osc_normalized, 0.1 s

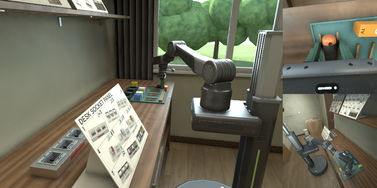R 403 -692 27, 0 0 -100, 1 100 0, 48. Base. Camera 216 1050 541, 20 -93 -32, -98 -21 0

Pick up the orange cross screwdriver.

[-0.001, 0.007, 0.004, 0.000, 0.000, 0.000, 0.13, 0.000, 0.000, 0.000]
